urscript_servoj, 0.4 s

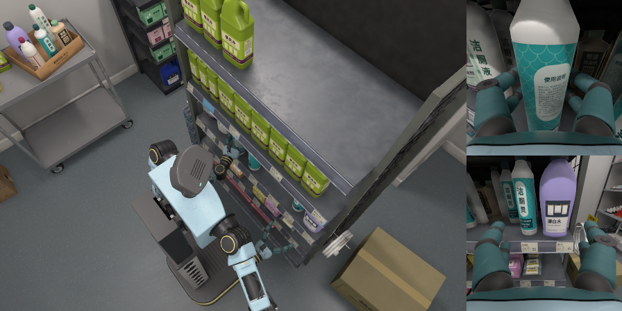R joints -47 67 -38 125 80 75 42, 291 -279 105, 100 1 0, 1 -100 0, 112, tips 19 -67 131, 19 67 130, -19 67 130, -19 -67 131. L joints -28 -8 -14 115 76 35 1, 467 228 137, 90 43 0, 43 -90 0, 55, tips 18 35 130, 19 -36 131, -19 -36 131, -19 35 131. Torso joints 733. Base. Camera -105 -503 1655, 28 39 -88, 78 -63 -3
servoj([-0.8217, 1.1755, -0.6671, 2.1780, 1.3934, 1.3051, 0.7302]) # right
rq_move(0) # right
set_thumb([0.019, -0.067, 0.131]) # right
set_index([0.019, 0.067, 0.130]) # right
set_middle([-0.019, 0.067, 0.130]) # right
set_ring([-0.019, -0.067, 0.131]) # right
servoj([-0.4858, -0.1421, -0.2490, 2.0064, 1.3198, 0.6028, 0.0207]) # left
rq_move(130) # left
set_thumb([0.018, 0.035, 0.130]) # left
set_index([0.019, -0.036, 0.131]) # left
set_middle([-0.019, -0.036, 0.131]) # left
set_ring([-0.019, 0.035, 0.131]) # left
set_torso([0.733])
set_base([0.000, 0.000, 0.0000])

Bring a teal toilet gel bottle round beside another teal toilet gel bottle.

servoj([-0.8242, 1.2156, -0.6691, 2.1690, 1.3720, 1.2928, 0.7657]) # right
set_thumb([0.019, -0.068, 0.131]) # right
set_index([0.019, 0.067, 0.131]) # right
servoj([-0.5196, -0.1191, -0.2634, 2.0386, 1.3208, 0.5802, 0.0273]) # left
rq_move(163) # left
set_thumb([0.018, 0.012, 0.124]) # left
set_index([0.019, -0.002, 0.121]) # left
set_middle([-0.019, -0.003, 0.121]) # left
set_ring([-0.019, 0.002, 0.122]) # left
set_base([0.000, 0.000, -0.0001])
